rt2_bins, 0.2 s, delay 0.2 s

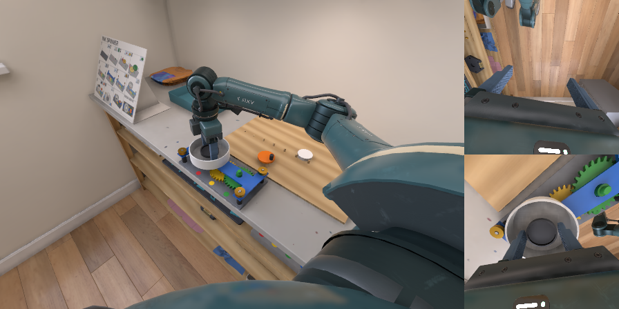R 503 -260 69, 0 0 -100, -98 19 0, 63. L 289 269 151, 0 0 -100, 0 100 0, 110. Base. Head -36 42. Camera 97 -49 455, 60 -44 -67, -59 -81 0

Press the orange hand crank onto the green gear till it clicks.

0 128 127 132 128 128 129 89 128 128 128 128 128 128 0 128 128 128 128 128
